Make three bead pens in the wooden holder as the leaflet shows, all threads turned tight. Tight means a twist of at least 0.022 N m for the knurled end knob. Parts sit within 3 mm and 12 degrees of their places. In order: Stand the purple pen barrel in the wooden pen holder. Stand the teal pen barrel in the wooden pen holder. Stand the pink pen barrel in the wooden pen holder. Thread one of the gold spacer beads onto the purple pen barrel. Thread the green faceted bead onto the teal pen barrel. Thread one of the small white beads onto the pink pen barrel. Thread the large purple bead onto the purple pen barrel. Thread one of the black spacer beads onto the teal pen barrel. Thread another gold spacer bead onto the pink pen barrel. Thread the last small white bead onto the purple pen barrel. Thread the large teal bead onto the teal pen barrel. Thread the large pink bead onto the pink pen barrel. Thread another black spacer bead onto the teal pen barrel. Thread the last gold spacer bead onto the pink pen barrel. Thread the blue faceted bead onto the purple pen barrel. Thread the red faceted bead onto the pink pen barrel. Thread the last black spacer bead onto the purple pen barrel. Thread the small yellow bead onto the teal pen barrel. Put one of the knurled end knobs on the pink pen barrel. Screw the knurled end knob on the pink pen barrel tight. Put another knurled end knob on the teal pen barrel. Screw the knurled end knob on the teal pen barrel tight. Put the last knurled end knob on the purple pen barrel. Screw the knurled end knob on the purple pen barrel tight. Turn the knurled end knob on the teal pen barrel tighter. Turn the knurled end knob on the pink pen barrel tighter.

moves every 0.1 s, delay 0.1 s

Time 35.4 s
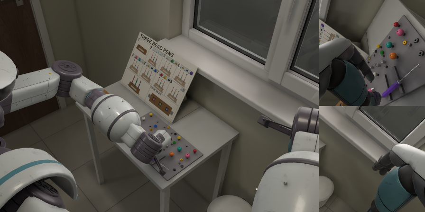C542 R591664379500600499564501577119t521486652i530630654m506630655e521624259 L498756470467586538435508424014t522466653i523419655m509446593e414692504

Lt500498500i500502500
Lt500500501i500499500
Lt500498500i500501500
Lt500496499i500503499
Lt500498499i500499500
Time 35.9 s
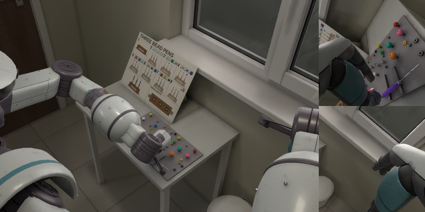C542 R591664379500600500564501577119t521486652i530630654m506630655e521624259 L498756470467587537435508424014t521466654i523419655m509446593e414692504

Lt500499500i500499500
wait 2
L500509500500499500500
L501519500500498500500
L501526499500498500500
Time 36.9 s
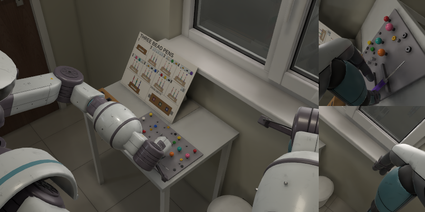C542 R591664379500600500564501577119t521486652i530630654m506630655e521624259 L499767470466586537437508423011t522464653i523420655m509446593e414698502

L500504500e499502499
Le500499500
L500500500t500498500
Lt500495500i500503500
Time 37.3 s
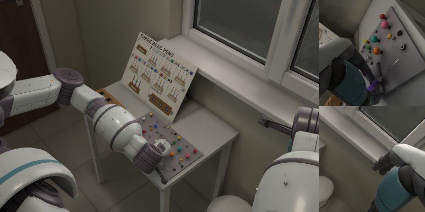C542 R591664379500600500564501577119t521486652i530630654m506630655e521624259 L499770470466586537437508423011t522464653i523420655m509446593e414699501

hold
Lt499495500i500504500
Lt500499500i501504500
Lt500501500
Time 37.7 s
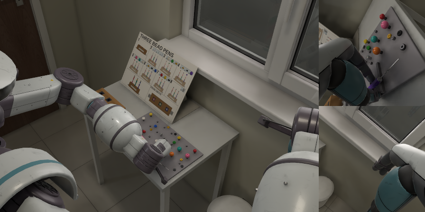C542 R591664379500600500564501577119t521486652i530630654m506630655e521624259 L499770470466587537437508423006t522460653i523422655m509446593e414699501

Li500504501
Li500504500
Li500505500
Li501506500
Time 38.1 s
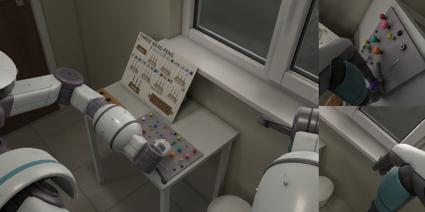C542 R591664379500600500564501577119t521486652i530630654m506630655e521624259 L499770470466587537437508423004t521461653i524427655m509446593e414699501

Li501505500
Lt500498500i500502500
Lt500494498i500503498m500500499
Lt501490497i501506497m500501496
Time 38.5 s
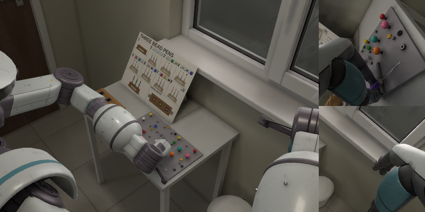C542 R591664379500600500564501577119t521486652i530630654m506630655e521624259 L499770470466587537437508423003t521462654i525431656m509446593e414699501

Lt501491498
Li501507498m500500496
Lm500500496
Lm500500496
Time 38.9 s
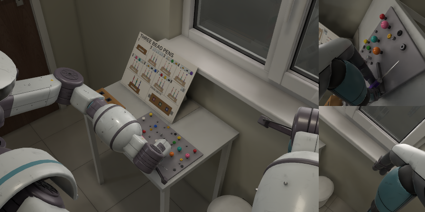C542 R591664379500600500564501577119t521486652i530630654m506630655e521624259 L499770470466587537437508423000t522459653i524431655m509446589e414699501

Lm500500496
L500499500
L500494500m500500496
L500486501
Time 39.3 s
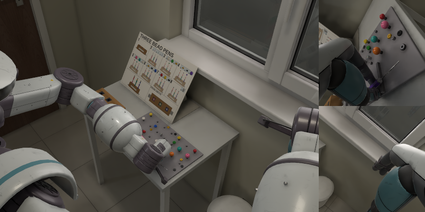C542 R591664379500600500564501577119t521486652i530630654m506630655e521624259 L499770470466587537437508423000t521459653i524431655m509446584e414699501

L498478504498500498500m500500496
L494474508496500497500
L488479518492501493500m500499498e467488523
L482486527488501490500e448490529
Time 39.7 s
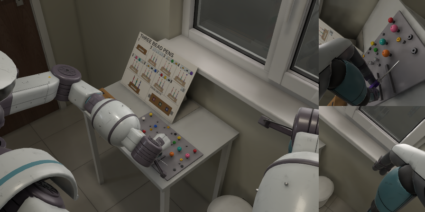C542 R591664379500600500564501577119t521486652i530630654m506630655e521624259 L498762472468588535437508423000t521459653i524431655m509446580e411696504

L478490534486502488500e434493530
L477491534485502487500e428495526
L478491534485502487500e427495521
L479491533485502487500e427494516
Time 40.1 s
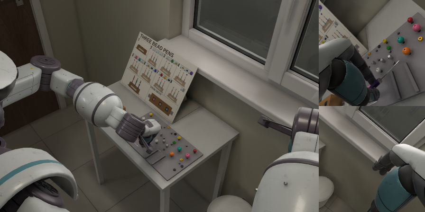C542 R591664379500600500564500577119t521486652i530630654m506630655e521624259 L491757483483597519436504423001t522459653i524431655m509445579e387693516

L479491533485503487500e427494511
L478492533485503487500e427493507
L478492534485502487500e430492503
L478492534485502486500e433491499
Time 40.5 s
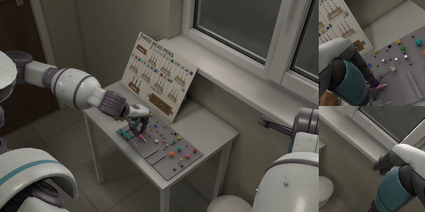C542 R591664379500600500564500577119t521486652i530630654m506630655e521624259 L483754495500600499434500425001t522459653i524431655m509445579e359690521

L479493534485502486500e436490496
L479493534485502486500e441489494
L479493535485502487500e447489492
L478494534485502487500e453489491
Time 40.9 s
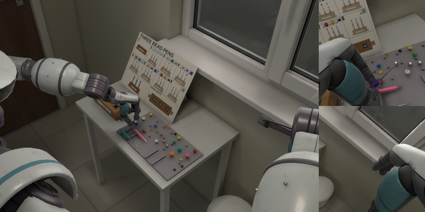C542 R591664379500600500564500577119t521486652i530630654m506630655e521624259 L475750508518596480431497428001t522459653i524431655m509445579e334686520

L479494535485502486500e459488491
L479495534485502486500
L479496534485502487500
L480497534485502488500e477505490
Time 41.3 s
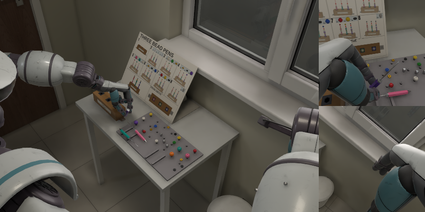C542 R591664379500600500564500577119t521486652i530630654m506630655e521624259 L467747520532586460428495431001t522459653i524431655m509445579e317681517

L481498534485502488500e482520487
L480500533485502489500e487528486
L480501534485502489500
L481502533484502489500
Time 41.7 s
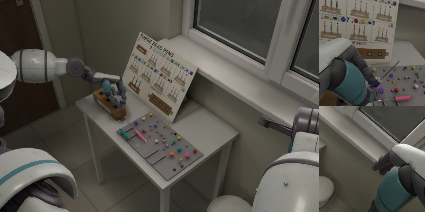C542 R591664379500600500564500577119t521486652i530630654m506630655e521624259 L460745533543570443425493434001t522459653i524431655m509445579e310686513

L484502528486502490500
L488501520490501492500
L493501511494501495500
hold
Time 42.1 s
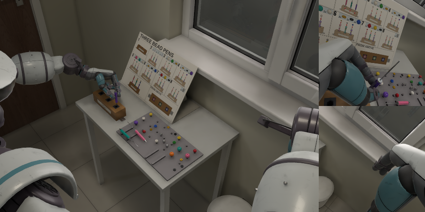C542 R591664379500600500564501577119t521486652i530630654m506630655e521624259 L453745544550552431422491438001t522459653i524431655m509445579e309696509

hold
hold
hold
hold
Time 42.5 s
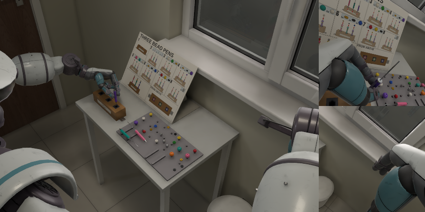C542 R591664379500600500564501577119t521486652i530630654m506630655e521624259 L453745545550550429422491438001t522459653i524431655m509445579e310697509

L500501500
L500503500
L499505500500500501500
L499506500
L499506501500500501500
L499506500
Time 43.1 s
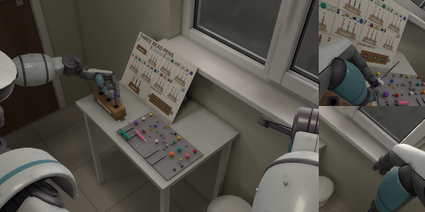C542 R591664379500600500564501577119t521486652i530630654m506630655e521624259 L452746545550550429422491438001t522459653i524431655m509445579e310697509

L499506500500500501500
L499506500
L500506500
L500506500
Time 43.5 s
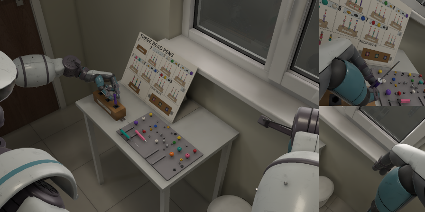C542 R591664379500600500564501577119t521486652i530630654m506630655e521624259 L452749545549551429422490438001t522459653i524431655m509445579e311698509

L500506500e501499501
L500505500
L500505500
L500506500
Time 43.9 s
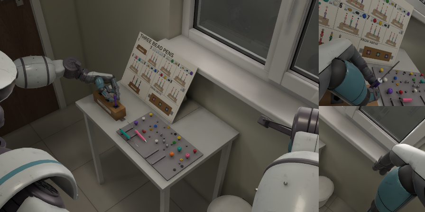C542 R591664379500600500564501577119t521486652i530630654m506630655e521624259 L452751545549551429422490438001t522459653i524431655m509445579e311698509

L500506500
L500506500
L500506500
L500506500
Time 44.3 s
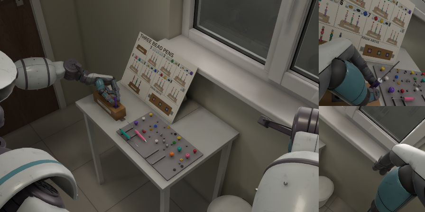C542 R591664379500600500564501577119t521486652i530630654m506630655e521624259 L452754545549551429422490438001t521459653i524431655m509445579e312700508

L500506500
L500506500
L500506500
L500506500
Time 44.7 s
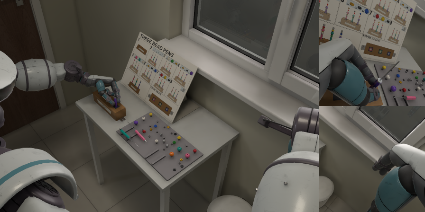C542 R591664379500600500564501577119t521486652i530630654m506630655e521624259 L452756545549551429422490438001t521459653i524431655m509445579e312701508

L500507500
L500507500
L500506500
hold
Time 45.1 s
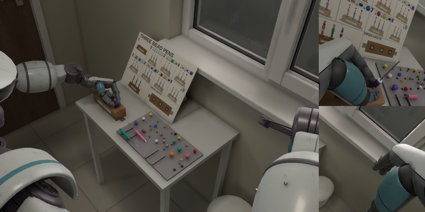C542 R591664379500600500564501577119t521486652i530630654m506630655e521624259 L452759545549551429422490438001t522459653i524431655m509445579e313703508

hold
hold
Lt501496499i501505499
Lt500499500i500501500
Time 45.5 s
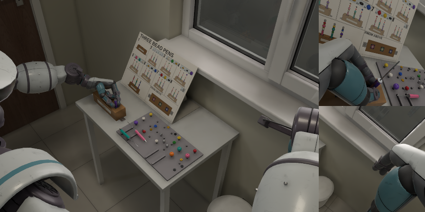C542 R591664379500600500564501577119t521486652i530630654m506630655e521624259 L452760545549551429422490438001t522459653i524431655m509445579e313703507

Lt500501500i500499500
hold
Lt500501500i500499500
Lt500501500i500499500
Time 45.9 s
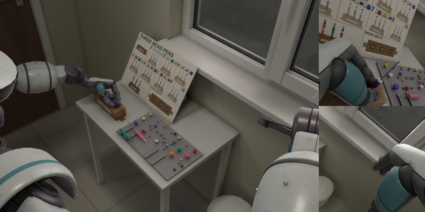C542 R591664379500600500564501577119t521486652i530630654m506630655e521624259 L452760545549551429422490438003t521461653i524429655m509445579e313703507

Lt500504500i499496500
Lt500507500i499490499m500502504
Lt500505500i499491500m500501509
Lt500502500i499494500m500501509
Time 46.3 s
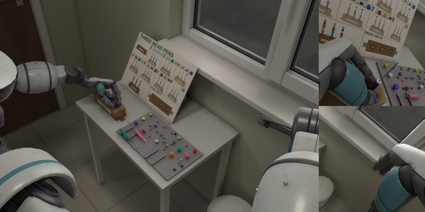C542 R591664379500600500564501577119t521486652i530630654m506630655e521624259 L452760545549551429422490438010t521465653i524423655m509446581e313703507

Lt500498500m500500504
Lm500500503
Lm500500503
hold
Lm500500503
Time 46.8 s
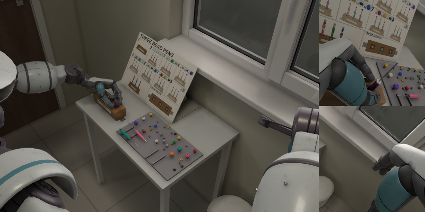C542 R591664379500600500564501577119t521486652i530630654m506630655e521624259 L452759545549551429422490438011t521465653i523420655m509447589e313703507

Lm500499502
Lm500499502
L498498503
L492492511
L485487515502500501500
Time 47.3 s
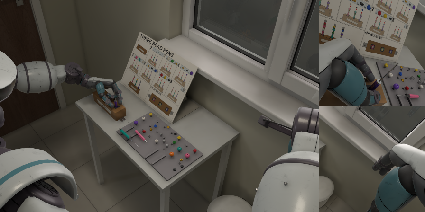C542 R591664379500600500564501577119t521486652i530630654m506630655e521624259 L452759545549551429422490439011t521464653i523420655m509446592e313703507

L478485511506499504500
L474487499511499507500
L473491487514499509500e465462498
L475495477516499511500
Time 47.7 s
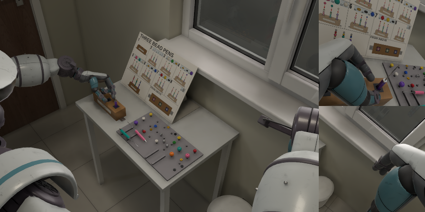C542 R591664379500600500564501577119t521486652i530630654m506630655e521624259 L444754549547558434423491437011t521464653i523419655m509446592e306696508

L479497474516499511500
L484498472516500511500
L489499471516500512500
L495498470516499512500
